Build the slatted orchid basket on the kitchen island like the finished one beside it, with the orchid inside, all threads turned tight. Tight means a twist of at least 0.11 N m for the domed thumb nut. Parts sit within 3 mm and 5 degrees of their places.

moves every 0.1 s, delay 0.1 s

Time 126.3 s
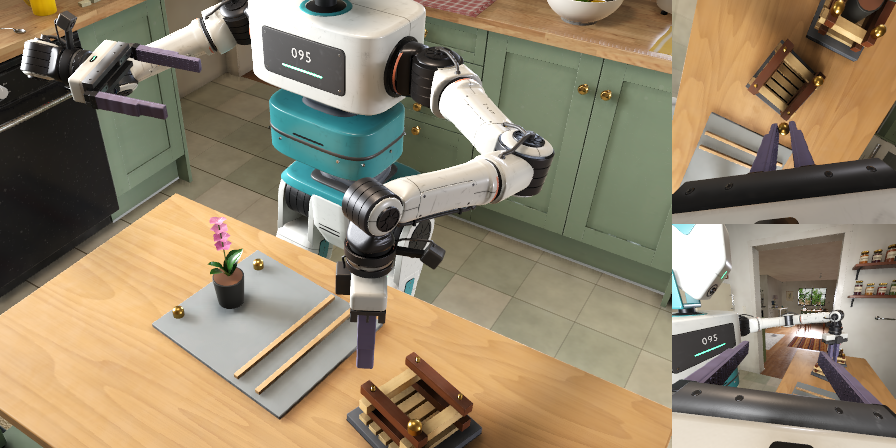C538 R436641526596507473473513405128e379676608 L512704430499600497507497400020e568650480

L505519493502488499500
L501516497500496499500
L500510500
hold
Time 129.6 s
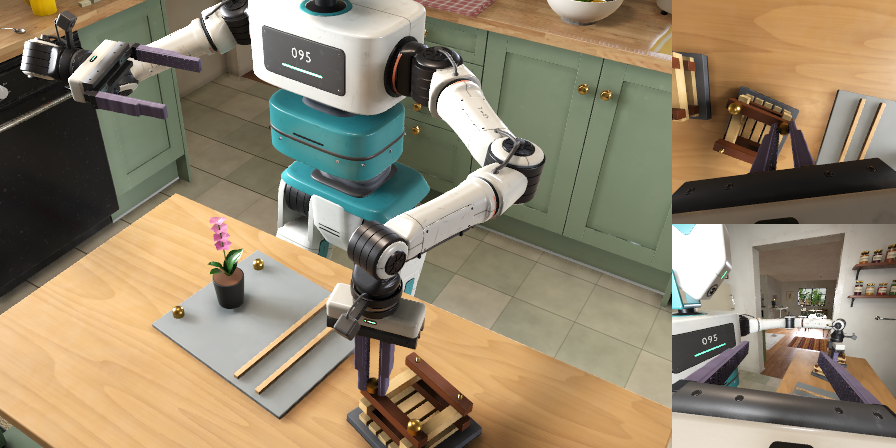C538 R436641526596507473473513405128e379676608 L514715428500600500416500555020e567653480

L499501499500560501500
L499501499500560501500
L499501499500560501500
L499501500500561501500
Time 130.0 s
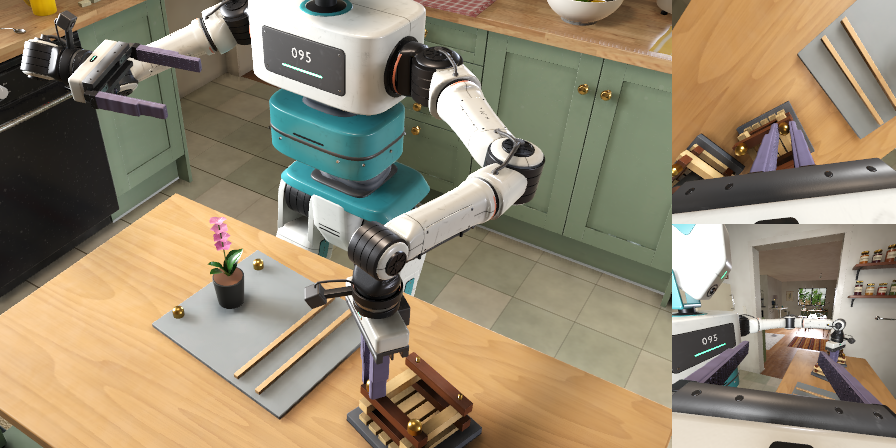C538 R436641526596507473473513405128e379676608 L515715427500600500479500598020e567653480

L499501500500561500500
L499501500501560500500
L499501500501560500500
L499501500500560500500
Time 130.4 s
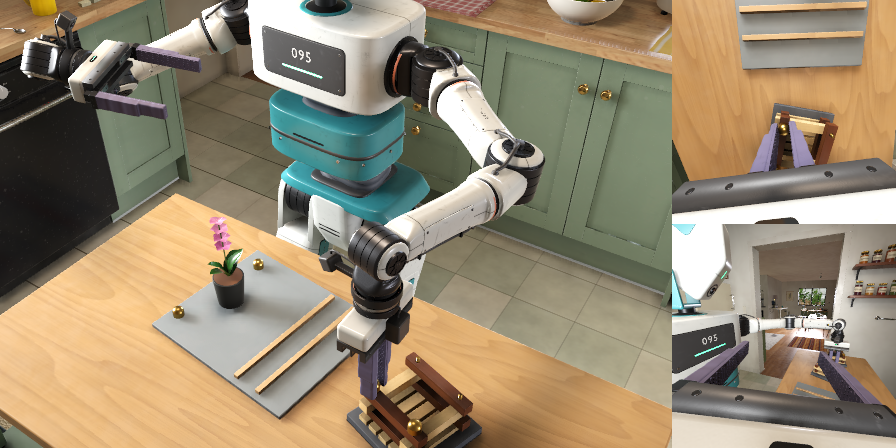C538 R436641526596507473473513405128e379676608 L515715427500600500564500577020e567653480

L499501500500560500500
L499501500501560500500e499497500
L499501500501560500500
L499501501500556500511
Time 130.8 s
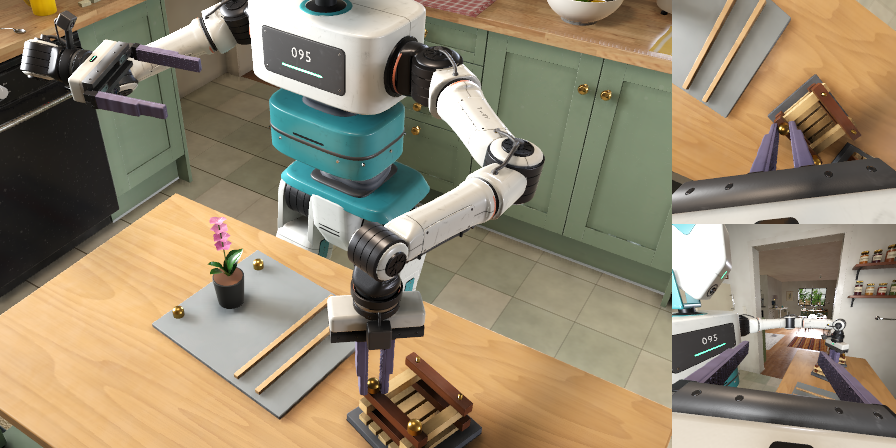C538 R436641526596507473473513405128e380675608 L514715427500600500599500487020e567652480

L500501501500536500500
hold
hold
L500500500
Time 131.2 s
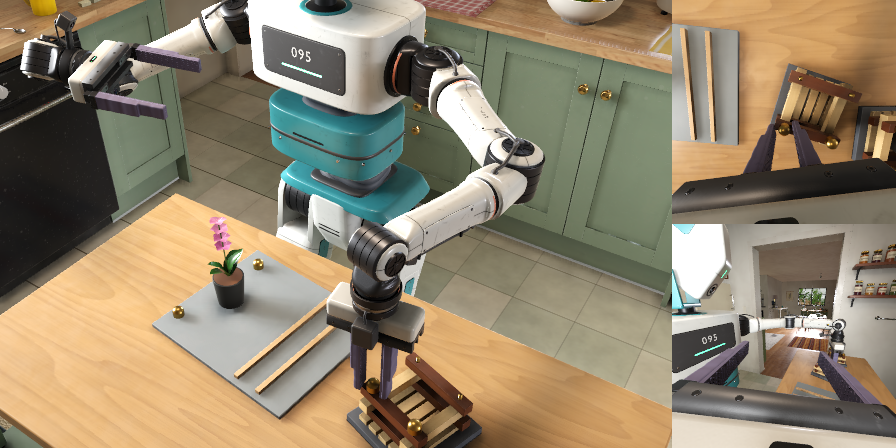C538 R436641526596507473473513405128e379676608 L514716427500600500590500456031e567652480

L500500499500500500500
hold
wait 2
L500500501500475500500
L500500501500450500500
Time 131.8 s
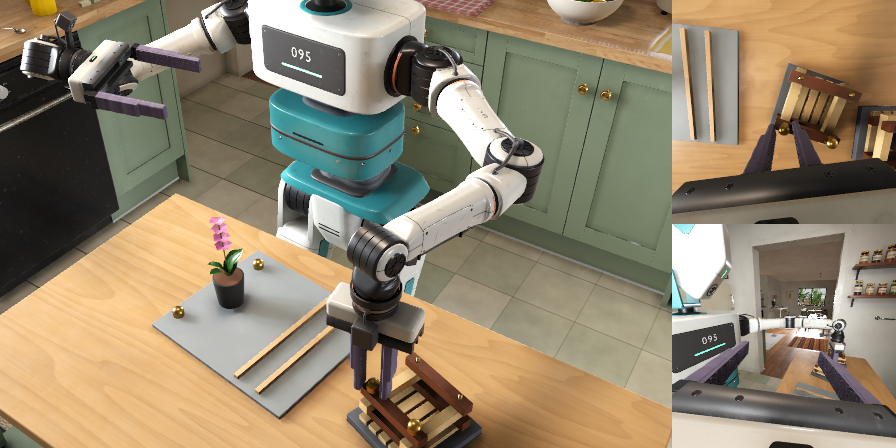C538 R436641526596507473473513405128e380675608 L514716427500600500592500460031e567653480

L501500500500441500500
L500500500500440500500
L500500500500440500500
L500500500500440500500e501497500
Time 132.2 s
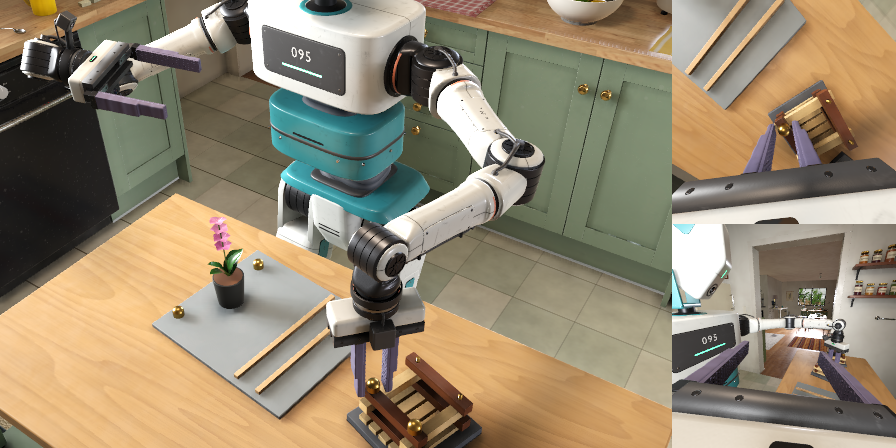C538 R436641526596507473473513405128e380675608 L514716427500600500594500535031e567653480

L500500500500440500500
L500499500500440500500
L500499500500440500500
L500500500500440500500
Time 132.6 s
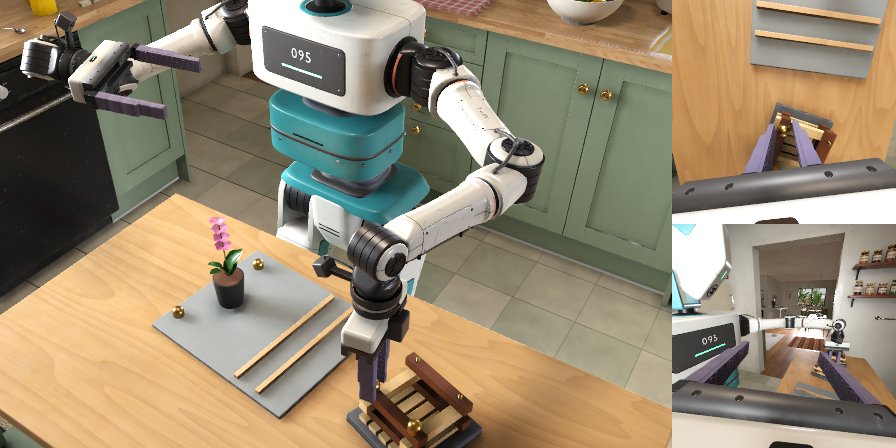C538 R436641526596507473473513405128e379676608 L514715427500600500521500598031e567653480

L500500500500440500500
L500500500500440500500
L500500500500440500500
L500501500500440500500
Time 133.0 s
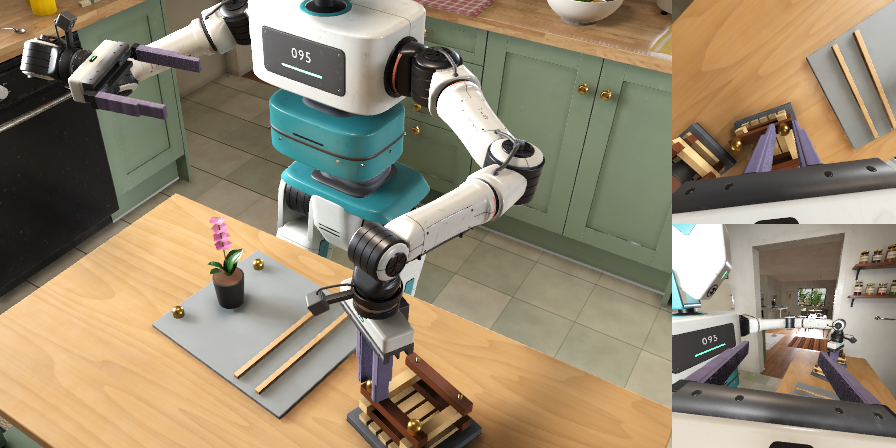C538 R436641526596507473473513405128e379676608 L514715427500600500445500584031e567653480

L500500500500440499500
L500500500500440499500
L499500499500440500500e500498500
L500500500500440500500
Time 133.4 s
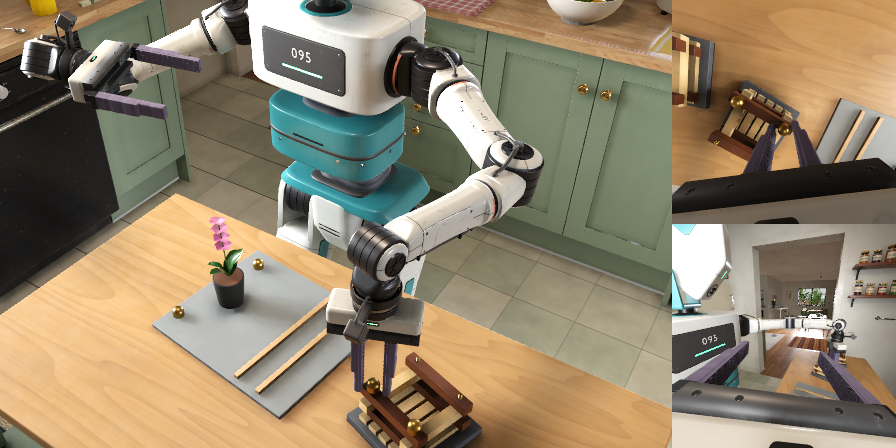C538 R436641526596507473473513405128e379676608 L514716428500600501400500498031e567653480

L500499500500439500500
L500500500500440500500
L500501500500440499500
L500500500500440499500
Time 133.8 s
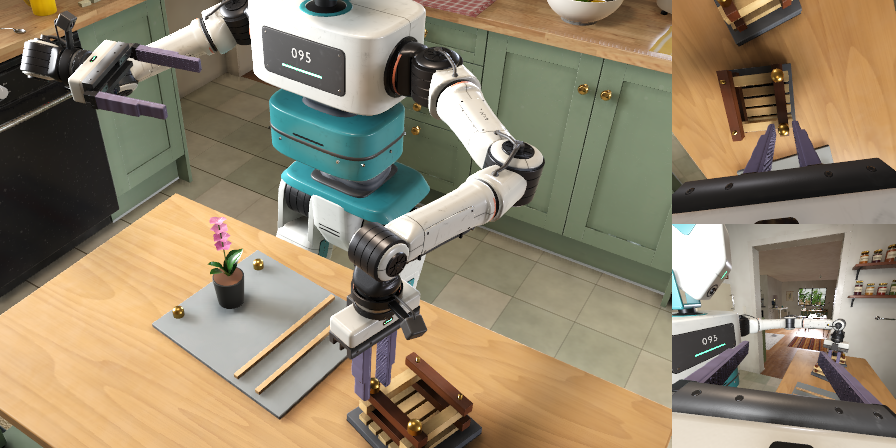C538 R436641526596507473473513405128e379676608 L514716427500600500440500420031e567654480

L500500500500440500500
L500500500500444500469
L500500500500465500500
L500500500500487500500
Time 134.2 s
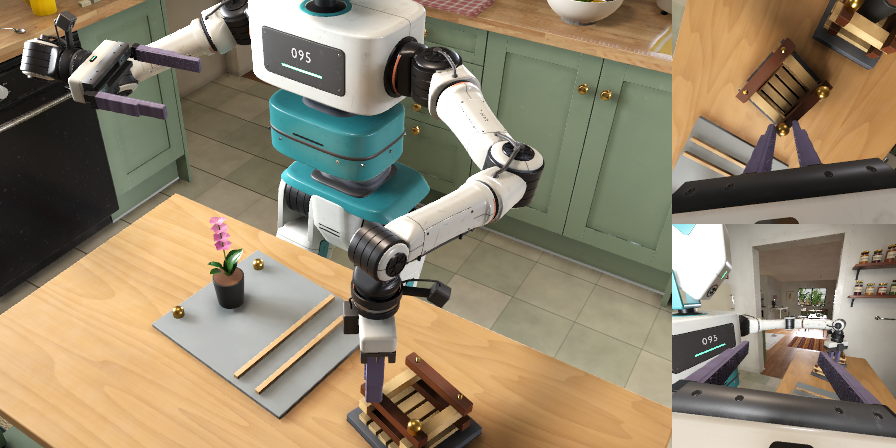C538 R436641526596507473473513405128e379676608 L514715427500600500518500402031e567654480

hold
hold
hold
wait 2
L500500500500525500500e499496499
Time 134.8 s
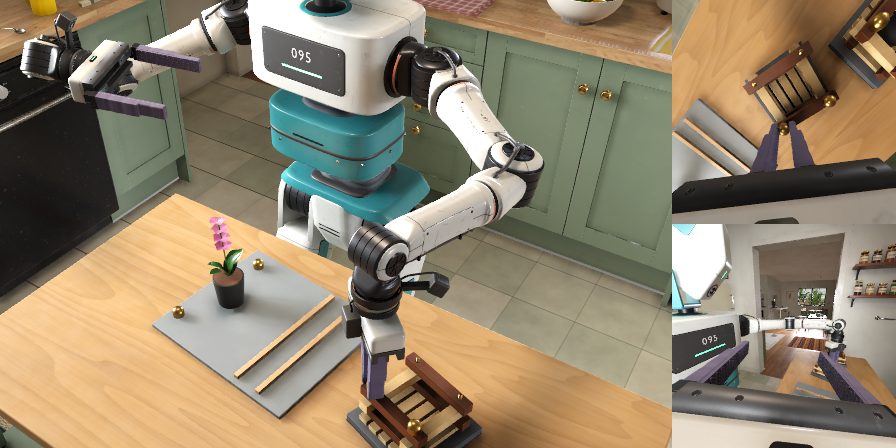C538 R436641526596507473473513405128e379676608 L514715427500600500523500403019e567654480

L500500500500550500500
L500500500500559500500
L500500500500560500500
L500500500500560500500
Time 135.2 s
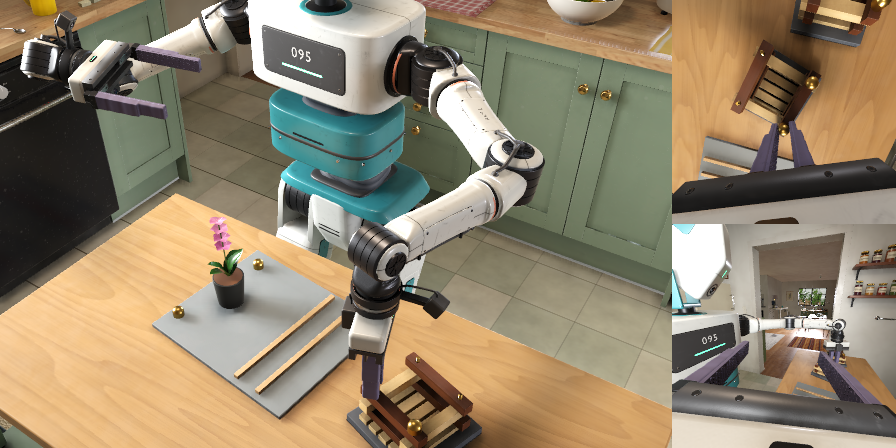C538 R436641526596507473473513405128e379676608 L514716427500600500455500411019e567654480

L500500500500560500500
L500500499500560500500
L500500499500560500500
L500500499500560500500
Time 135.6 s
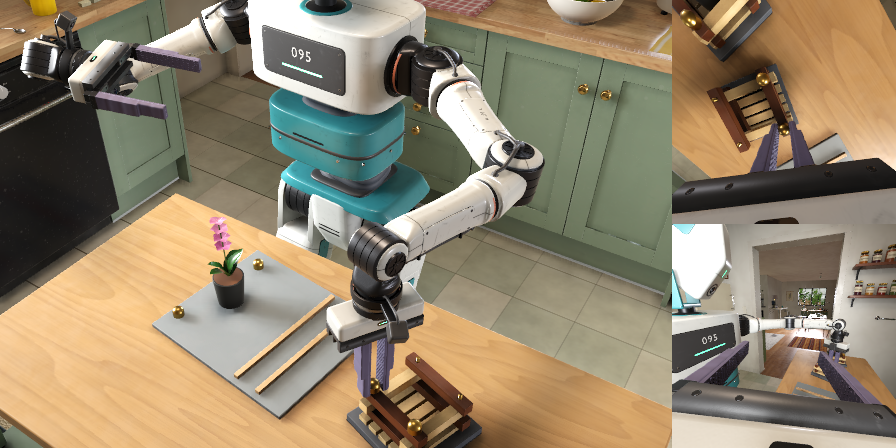C538 R436641526596507473473513405128e379676608 L514716428500600500402500479019e567654480

L500500499500560500500
L499500499500560500500
L499500499500560500500e500497500
L499500499500560501500
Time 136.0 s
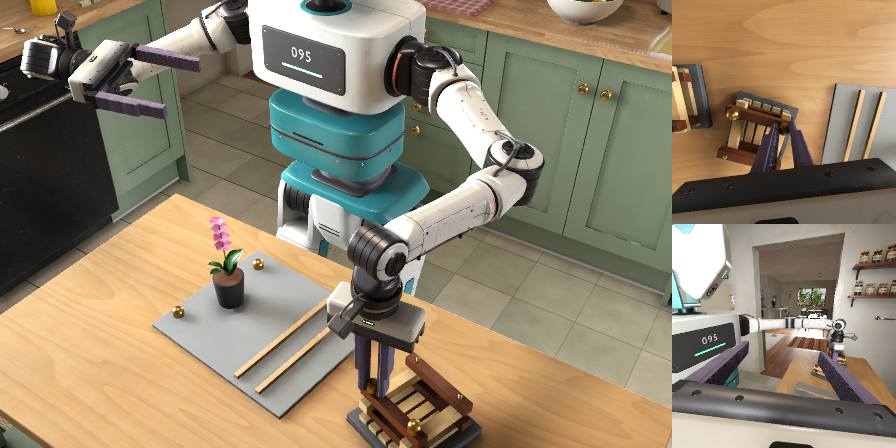C538 R436641526596507473473513405128e379676608 L514716428500600500423500564019e567653480

L499500499500561501500
L499500500500561500500
L499500500500560500500
L499500500501560501500
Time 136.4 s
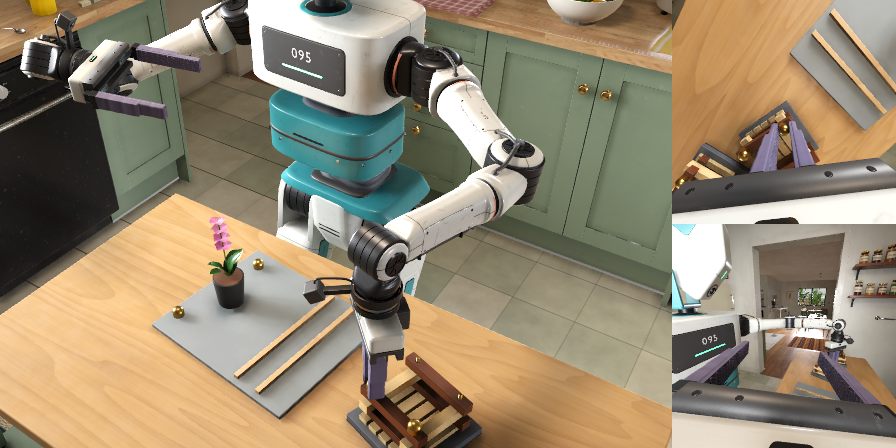C538 R436641526596507473473513405128e379676608 L515716427501600500502500600019e568653480

L499500500501560500500
L499500500500560500500
L499500500500560500500
L499500500500560500500e499497499
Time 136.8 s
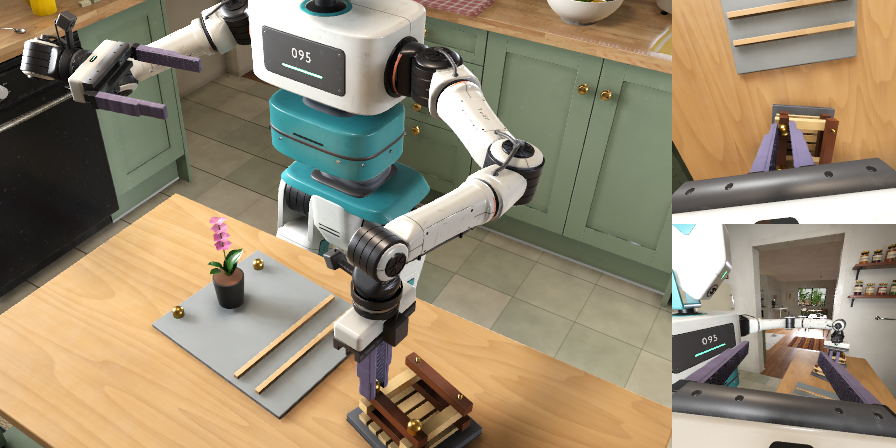C538 R436641526596507473473513405128e379676608 L514716427500600500572500569019e567653480

L499500501500560500500
L499500501501560500500
L499500501501556500511
L500500501500536500500
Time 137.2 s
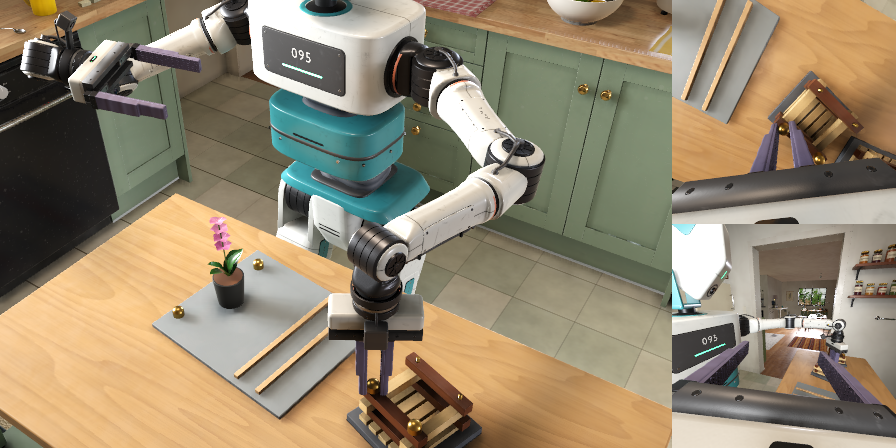C538 R436641526596507473473513405128e379676608 L514716427500600500597500476019e567653480

hold
L500500501500502500500
hold
hold
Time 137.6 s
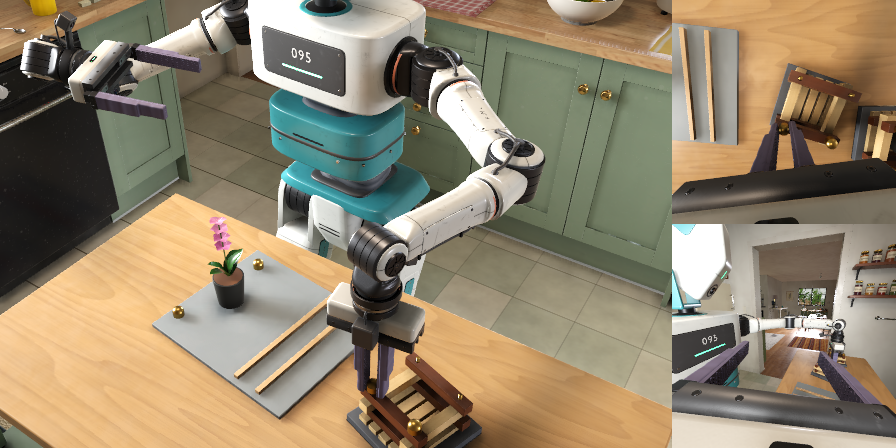C538 R436641526596507473473513405128e379676608 L514716427500600500590500456019e568653480

hold
hold
hold
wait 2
L500500500500475500500
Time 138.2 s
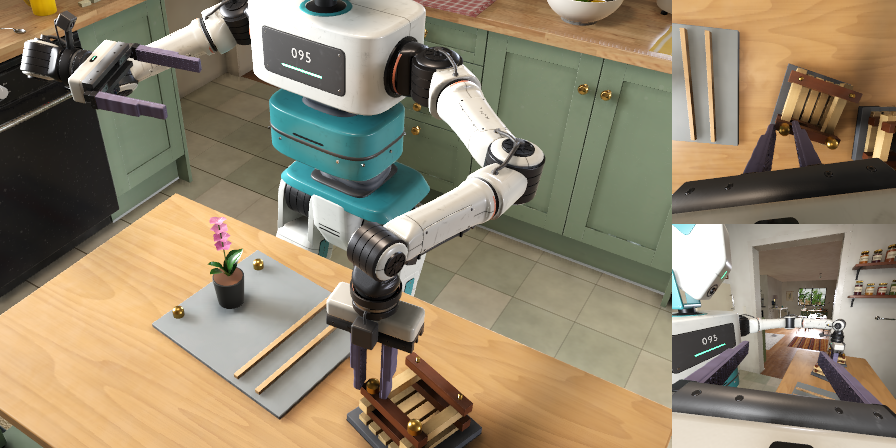C538 R436641526596507473473513405128e379676608 L514716428500600500590500456030e568653480

L500500499500450500500
L500500500500441500500
L500500500500440500500
L500500500500440500500e501497500
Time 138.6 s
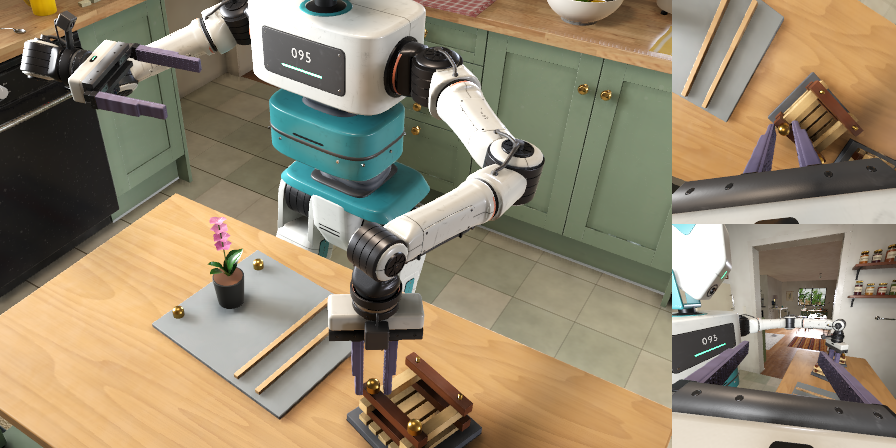C538 R436641526596507473473513405128e379676608 L514716427500600500597500524030e567653480

L500500500500440500500
L500500500500440500500
L500500500500440500500
L500500500500440500500
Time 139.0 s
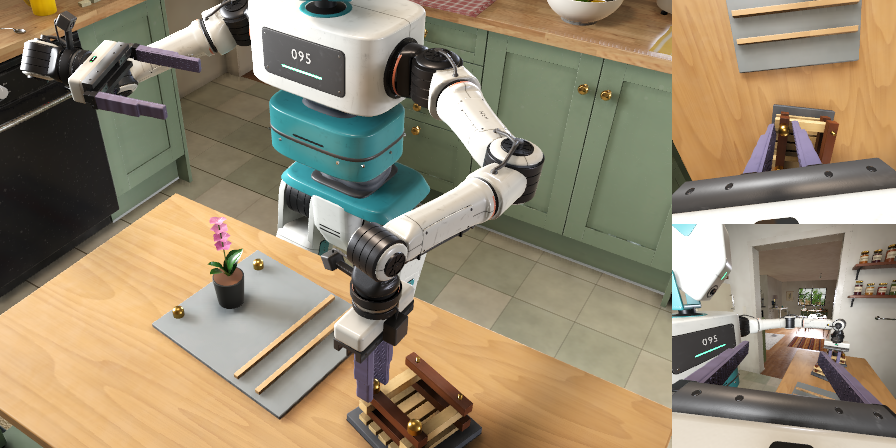C538 R436641526596507473473513405128e379676608 L514716427500600500542500591030e567653480

L500500500500440500500
L500500500500440500500
L500500500500440500500
L500500500500440500500
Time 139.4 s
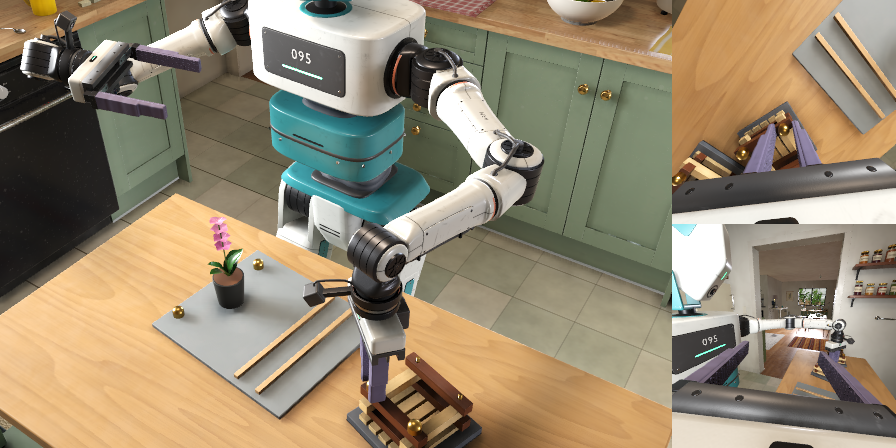C538 R436641526596507473473513405128e379676608 L514716427500600501455500589030e567653480

L500500500499440500500
L500500500500440500500e501497500
L500500500500440500500
L500500500500440500500
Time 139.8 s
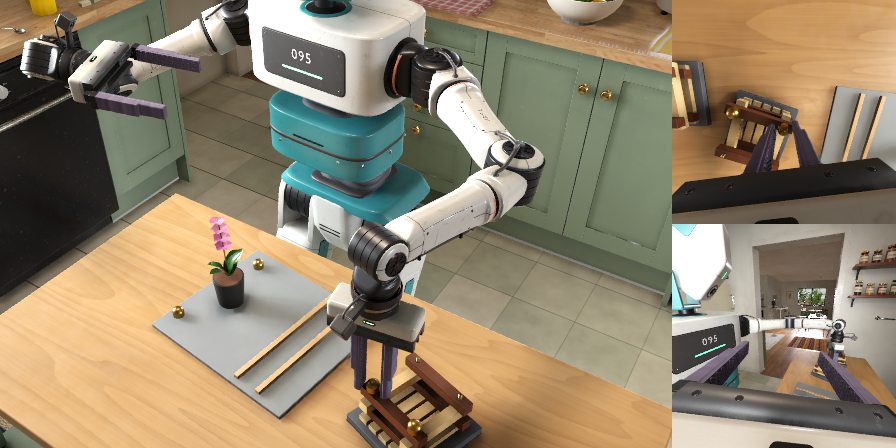C538 R436641526596507473473513405128e379676608 L514716427500600500405500531030e568653480

L500501500500440499500
L500500500500440499500
L499500500500440500500
L500500500500440500500
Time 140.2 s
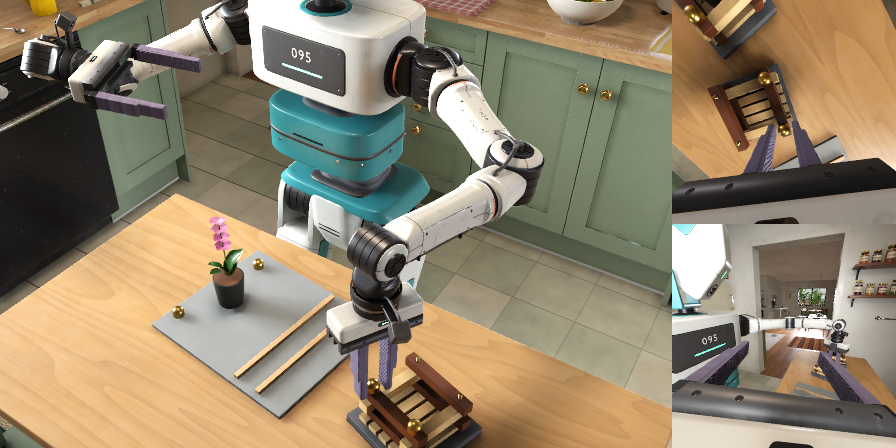C538 R436641526596507473473513405128e379676608 L514716427500600500423500436030e567654480

L500500500500440500500
L500500500500440500500
L500500500500444500469
L500500500500465500500
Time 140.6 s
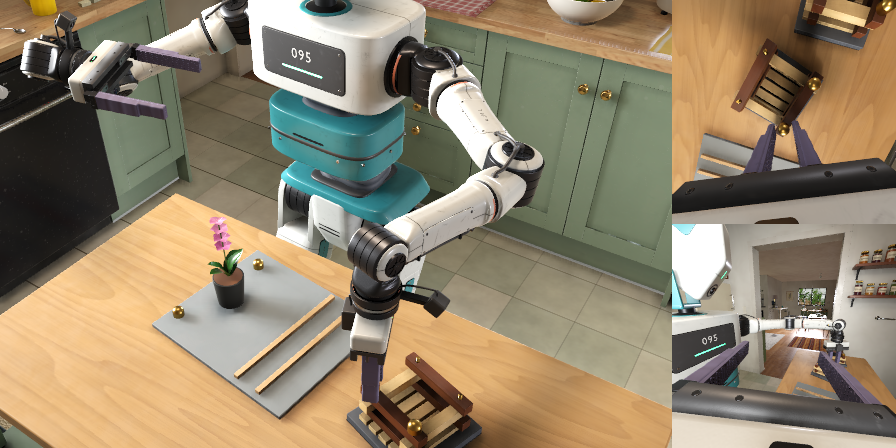C538 R436641526596507473473513405128e379676608 L514716427500600500502500400030e567654480

hold
L500500500500498500500
hold
hold
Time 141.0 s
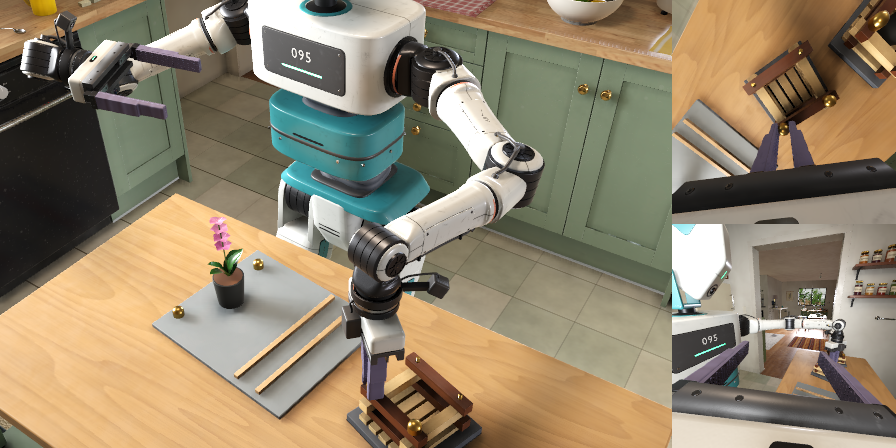C538 R436641526596507473473513405128e379676608 L514716427500600500523500403019e567654480

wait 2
L500500500500525500500
L500500500500550500500e499497499
L500500500500560500500
L500500500500560500500
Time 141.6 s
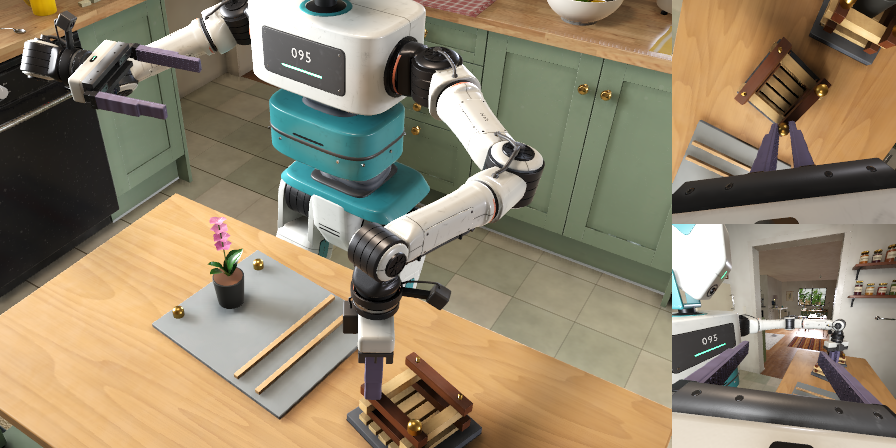C538 R436641526596507473473513405128e379676608 L514716427500600500486500401019e567654480

L500500500500560500500
L500500500500560500500
L500500499500560500500
L500499499500560500500
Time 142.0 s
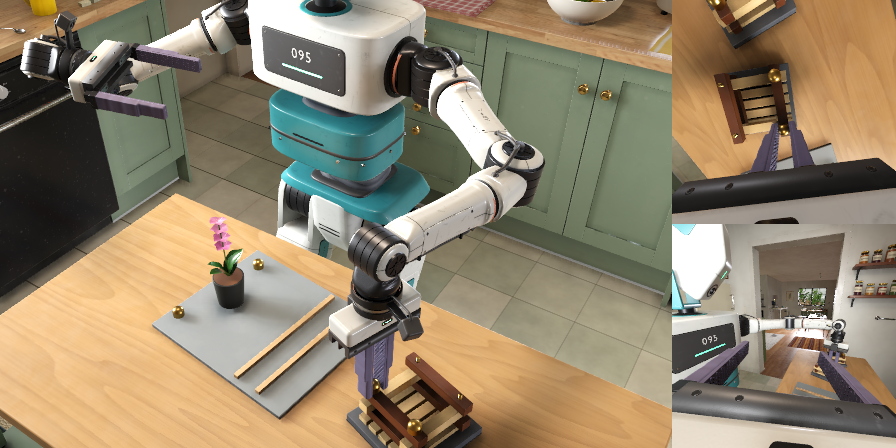C538 R436641526596507473473513405128e379676608 L514716428500600500409500459019e567654480

L500499499500560500500
L500499499500560500500e500496500
L499499499500560500500
L499499499500560500500
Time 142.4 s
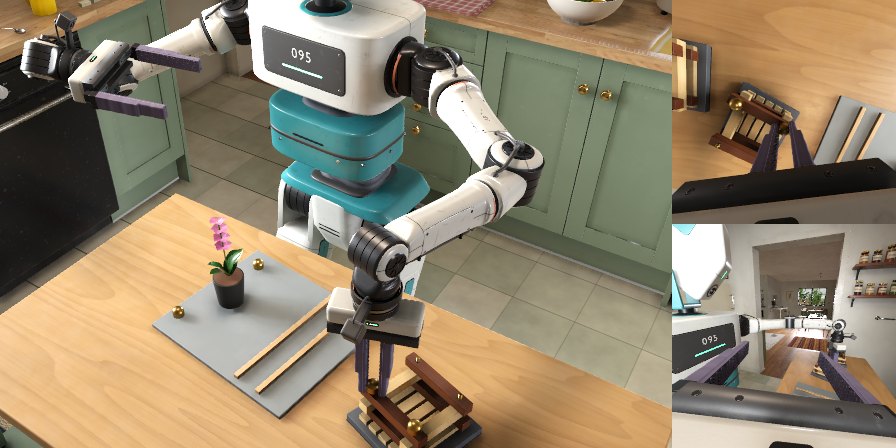C538 R436641526596507473473513405128e379676608 L514716428500600500411500546019e567653480

L499499499500560501500
L499499499500560501500
L499499500500560501500
L499499500500560501500
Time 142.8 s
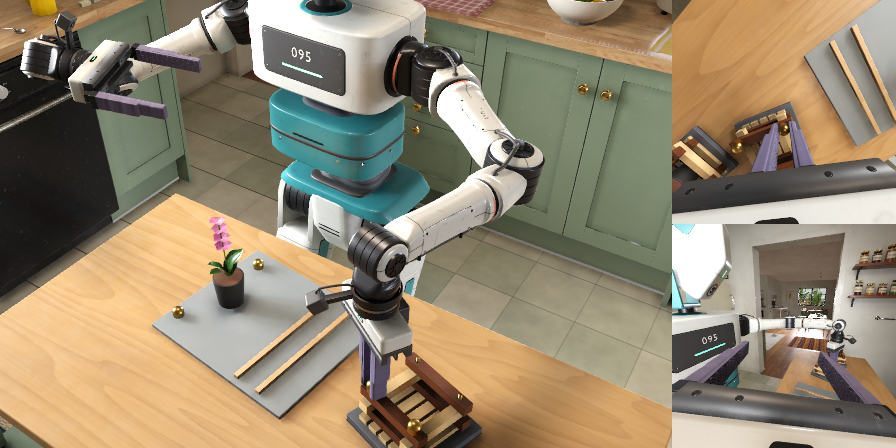C538 R436641526596507473473513405128e379676608 L515716427500600500480500598019e567653480

L499499500500560500500
L499499500500560500500
L499499500500561500500
L499499500501561500500
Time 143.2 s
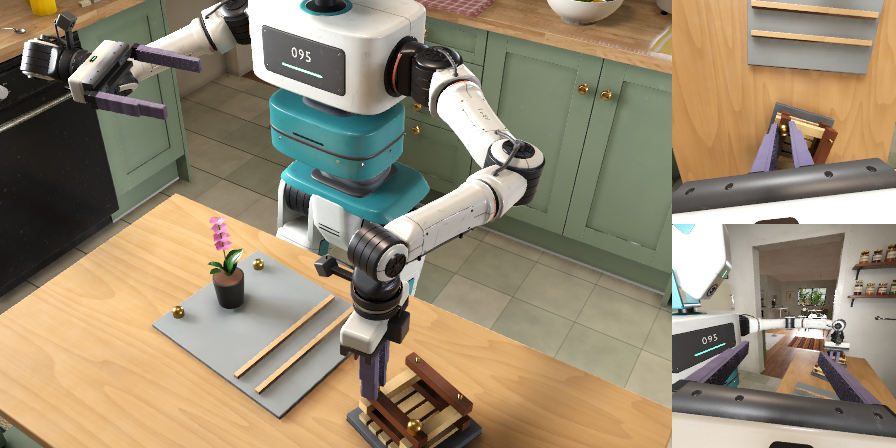C538 R436641526596507473473513405128e379676608 L514716427500600500564500577019e568653480

L499499500501560500500e499497500
L499499501500560500500
L499499501500560500500
L499499501500556500512
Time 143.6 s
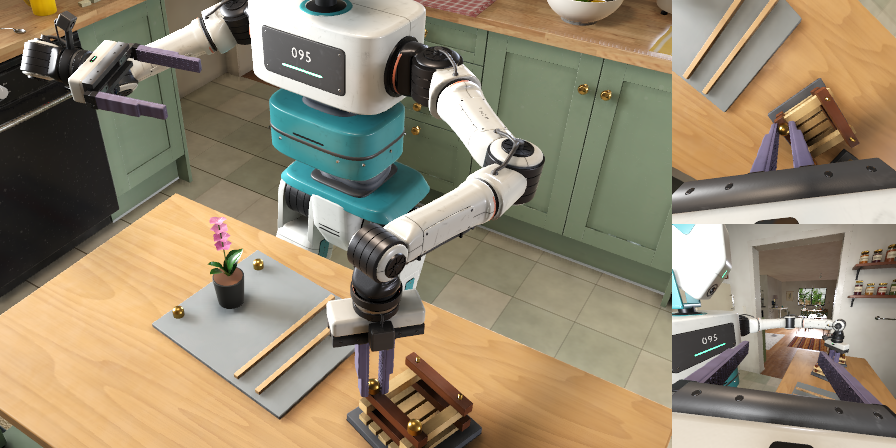C538 R436641526596507473473513405128e379676608 L514716427500600500600500497019e567653480

L500499501501535500500
L500499501501513500500
hold
hold
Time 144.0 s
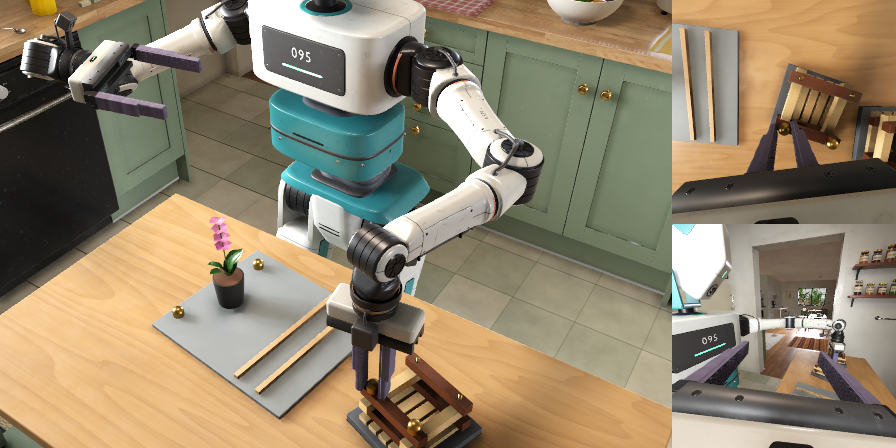C538 R436641526596507473473513405128e379676608 L514716427500600500589500455031e567653480

hold
hold
hold
L500500500500475500500
L500500500500450500500
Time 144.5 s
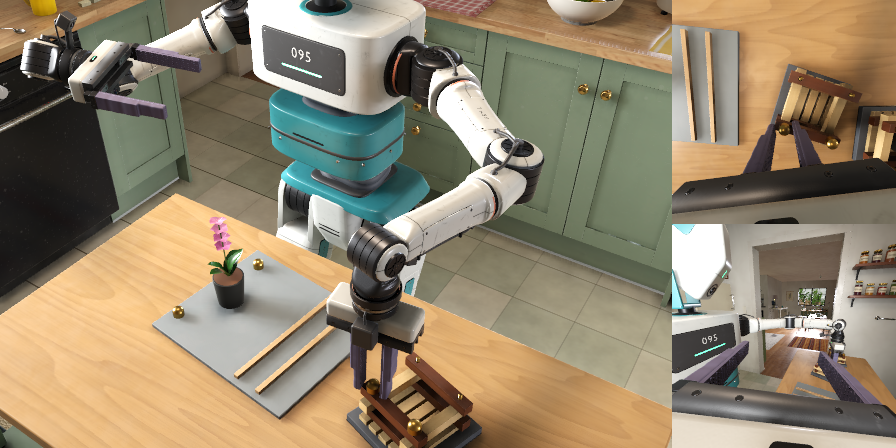C538 R436641526596507473473513405128e379676608 L514716427500600500595500469031e567653480

L500500500500441500500
L500500500500440500500
L500500500500440500500e500496499
L500500500500440500500
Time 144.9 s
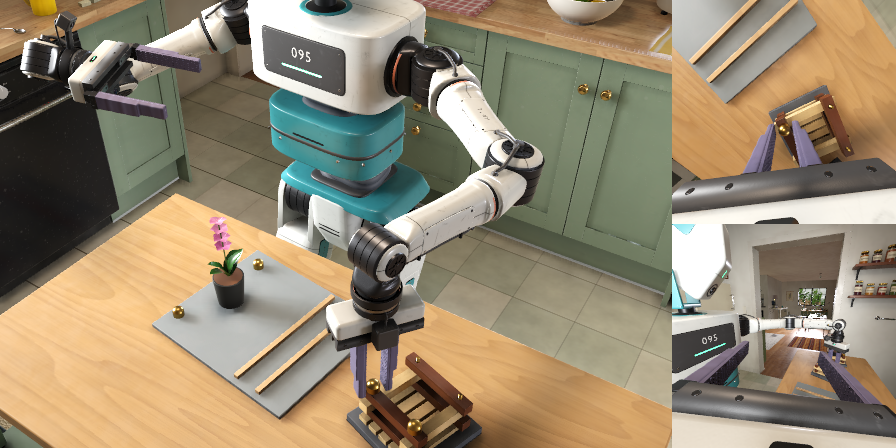C538 R436641526596507473473513405128e379676608 L514716428500600501584500554031e567653480

L500500499500440500500
L500500500500440500500
L500500500500440499500
L500500500500440499500
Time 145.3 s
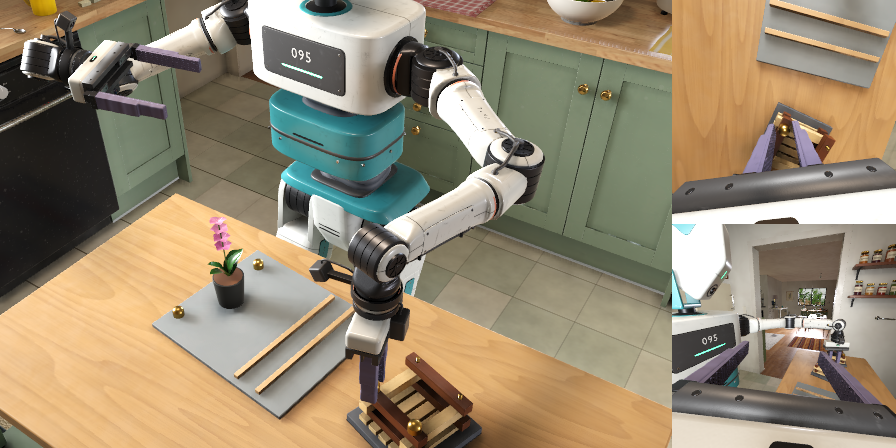C538 R436641526596507473473513405128e379676608 L514716427500600500510500600031e567653480

L500500500500440500500
L500500500500440500500
L500500500500440500500
L500500500499440500500
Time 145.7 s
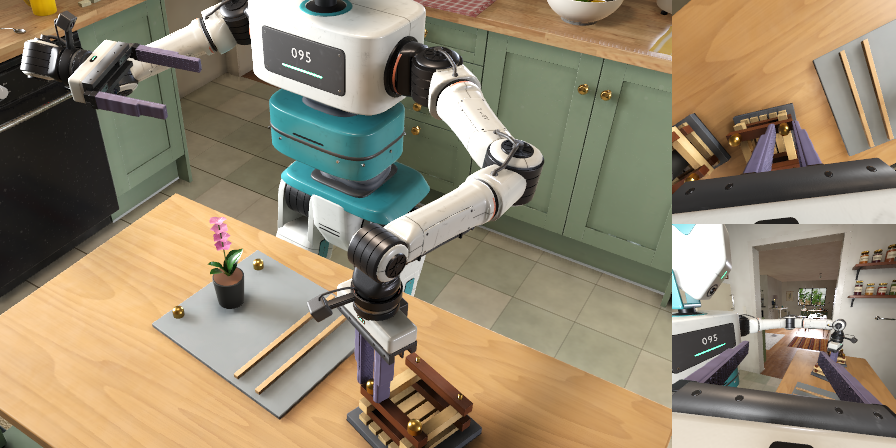C538 R436641526596507473473513405128e379676608 L514716427500600501428500570031e567653480

L500500500499440500500
L500500500500440500500
L500500500500440500500e499498499
L500500500500440500500
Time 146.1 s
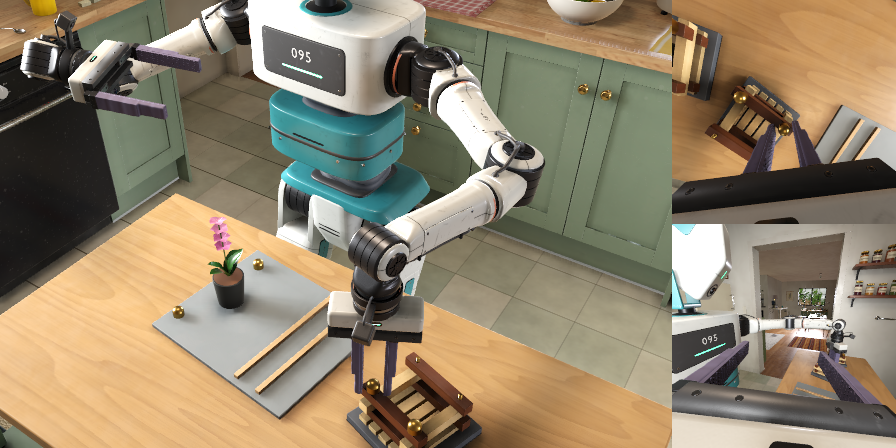C538 R436641526596507473473513405128e379676608 L514716427500600500400500498031e568654480

L500499500500440500500
L500500500500440500500
L500500500500440500500
L500500500500440500500
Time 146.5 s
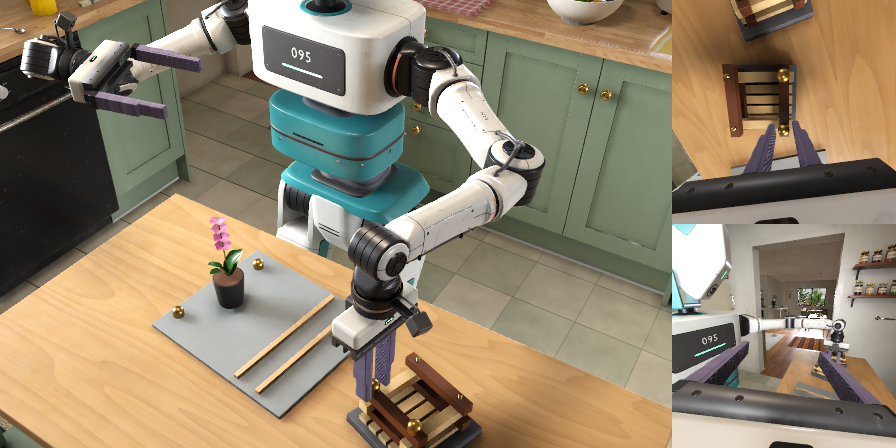C538 R436641526596507473473513405128e379676608 L514716427500600500439500421031e568654480

L500500500501440500500
L500501500501444500469
L500501500500465499500e498497499
L500500500500487499500
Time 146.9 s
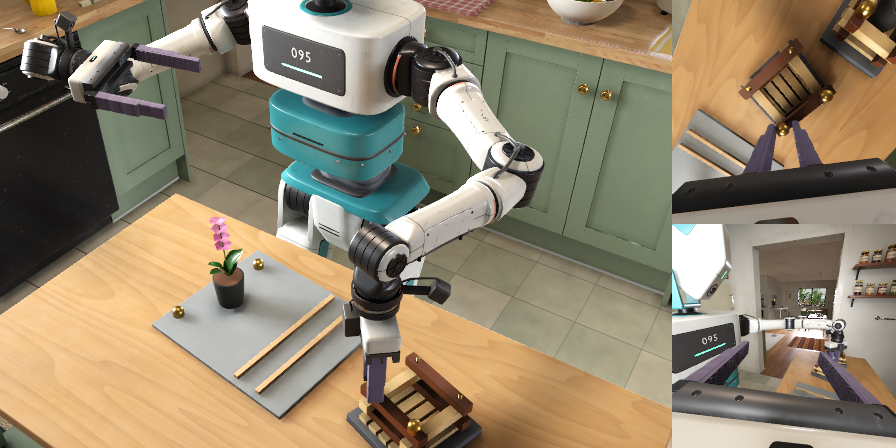C538 R436641526596507473473513405128e379676608 L514716427500600500518500402031e567654480

hold
hold
L500500500
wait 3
L500500500500525501500
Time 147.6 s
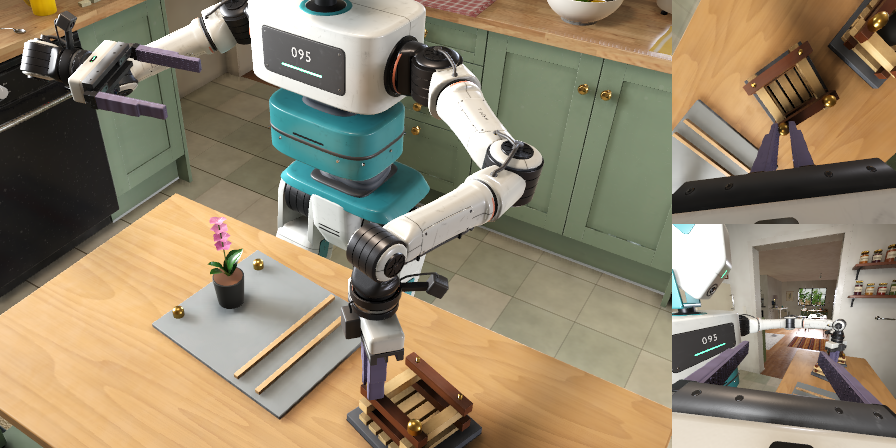C538 R436641526596507473473513405128e380676608 L514716427501600500522500402019e567653480

L500500500500550501500
L500500500500559500500
L500500500500560500500
L500500500500560500500
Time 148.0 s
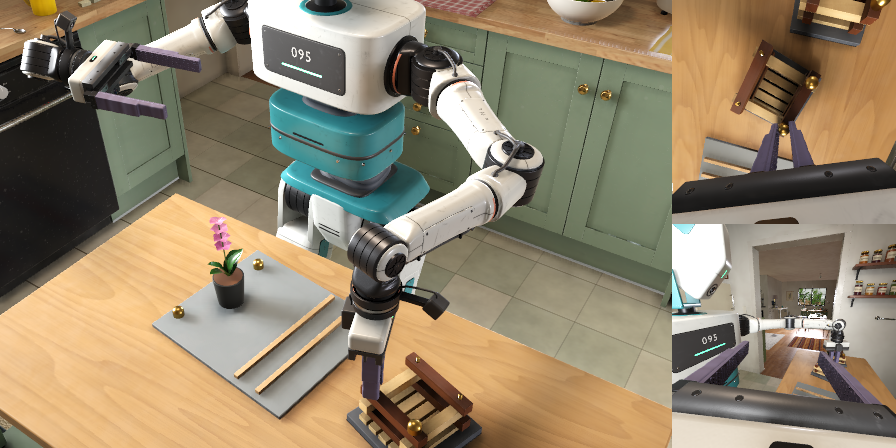C538 R436641526596507473473513405128e380676608 L514716427500600500454500411019e567654480

L500500500500560500500
L500500500500560500500
L500500500500560500500
L500500499500560500500
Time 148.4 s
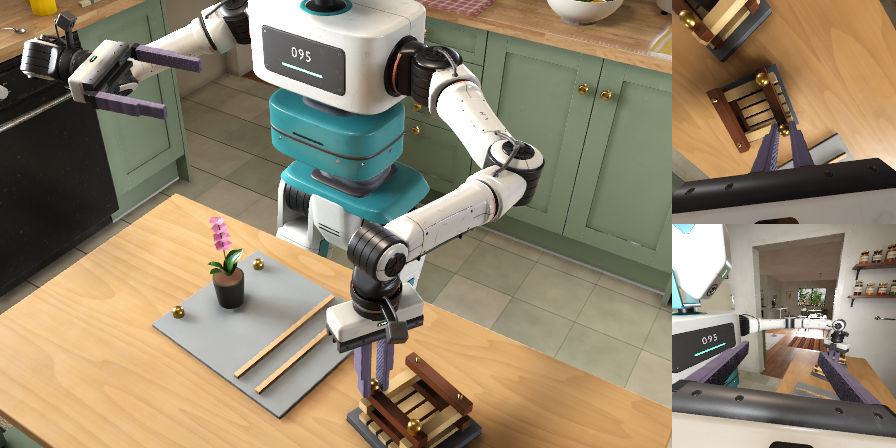C538 R436641526596507473473513405128e379676608 L514716428500600500402500480019e567654480

L500500499500560500500
L499499499500560500500
L499499500500560500500e501495500
L499499500500560500500
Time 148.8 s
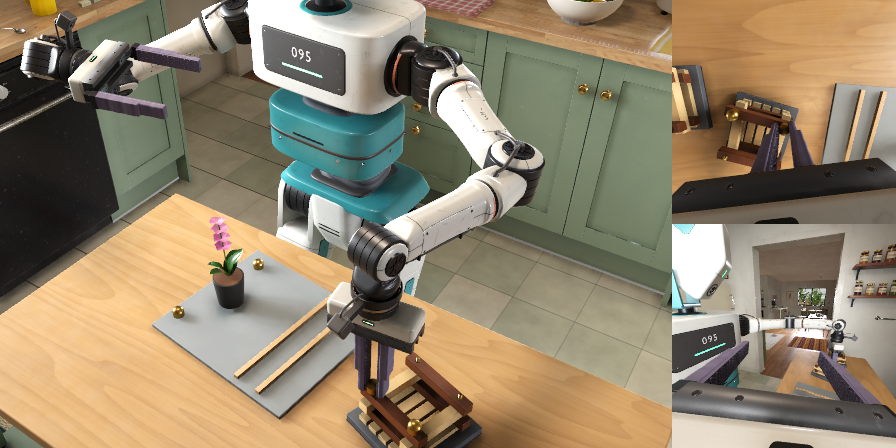C538 R436641526596507473473513405128e379676608 L514716427500600500423500564019e568653480

L499499500500560500500
L499499500501560500500
L499499500501561500500
L499499500500561500500
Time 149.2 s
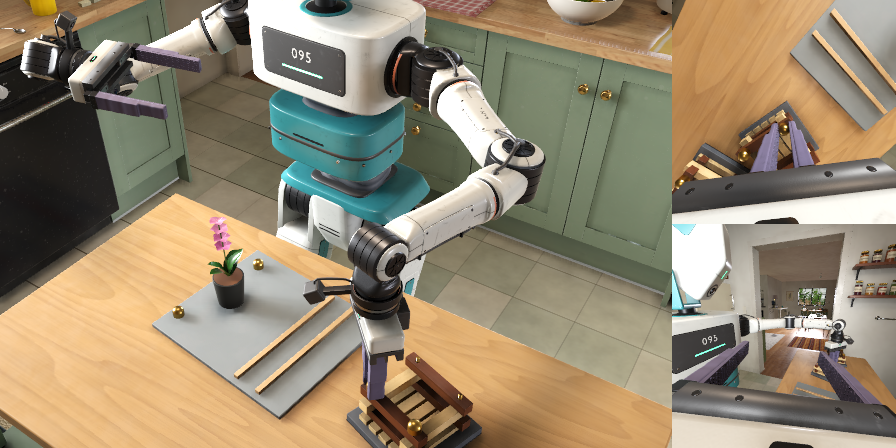C538 R436641526596507473473513405128e379676608 L514716427501600500502500600019e567653480

L499499500500560501500
L499499500501560501500
L499499500501560500500
L499499500500560500500
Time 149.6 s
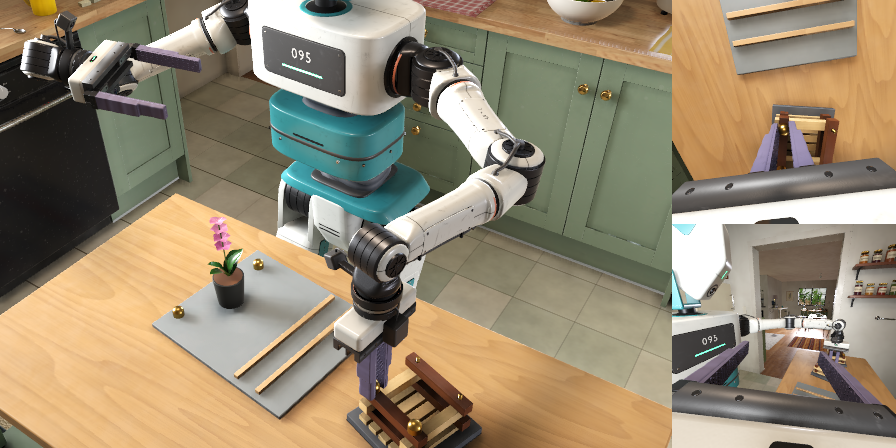C538 R436641526596507473473513405128e379676608 L514716427500600500580500560019e567653480

L499499500500560500500
L499499500500560500500
L499499500500556500512
L500499500500535500500
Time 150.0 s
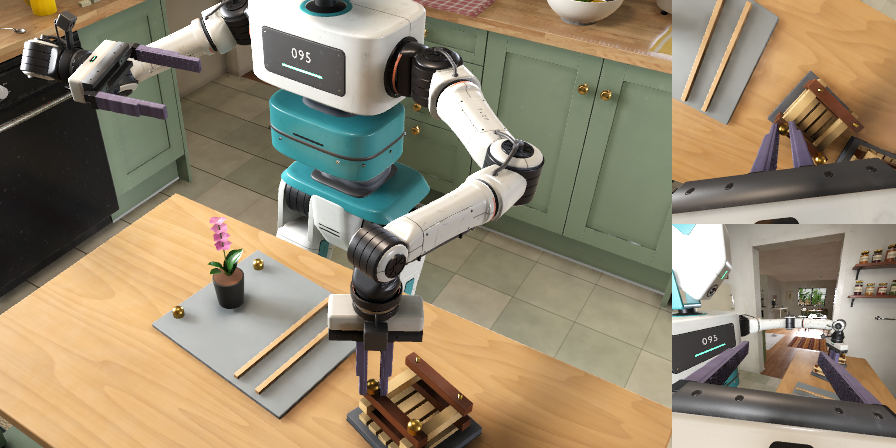C538 R436641526596507473473513405128e379676608 L514716427500600500597500476019e567653480

L500499500500513500500
hold
hold
hold
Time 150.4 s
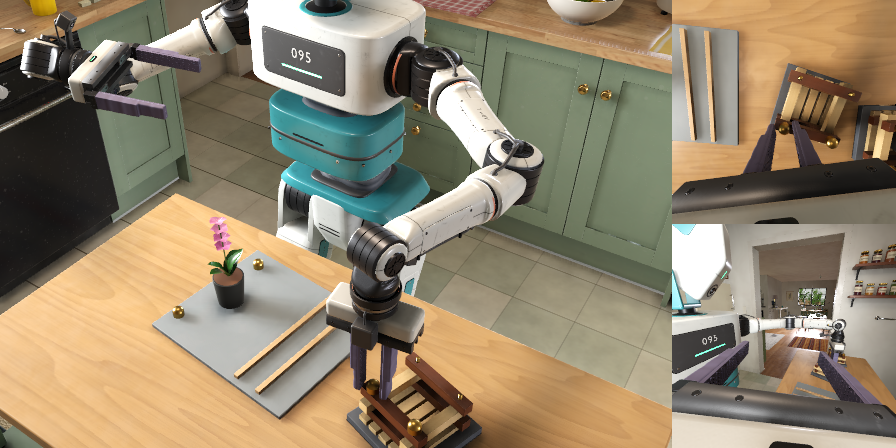C538 R436641526596507473473513405128e379676608 L514716427500600500590500456031e567653480

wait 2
L500500501500477500500e501497500
L500500500500453500500
L500500500500444500500
L500500500500443500500
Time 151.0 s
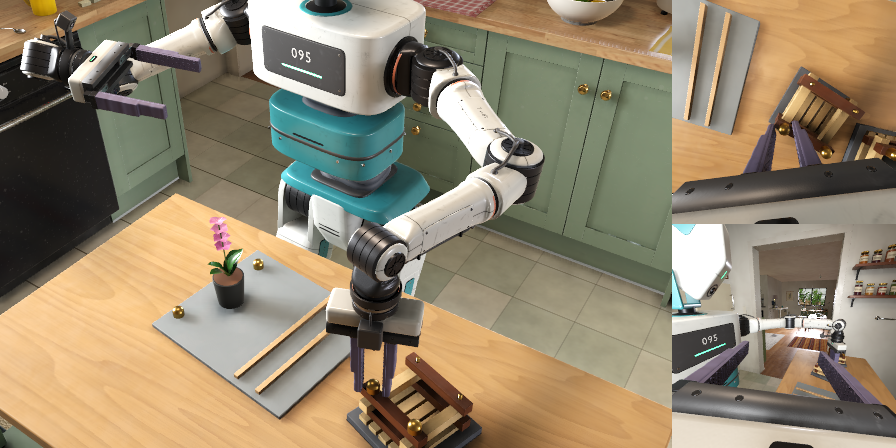C538 R436641526596507473473513405128e379676608 L514716427500600500600500499031e567653480

L500500500500443500500
L500500500500444500500
L500500500500444500500
L500500500500443500500
